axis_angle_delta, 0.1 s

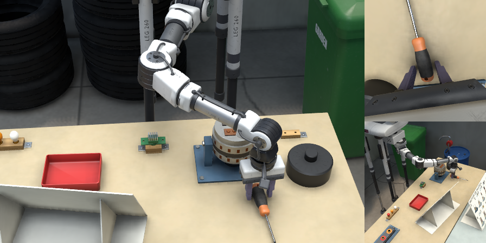R 817 129 19, 0 1 -100, 10 -100 -1, 48. Base. Camera 1876 -158 1261, -74 5 -67, 8 100 0

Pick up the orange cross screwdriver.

gripper: 0.8
base: 0.0 0.0 0.0
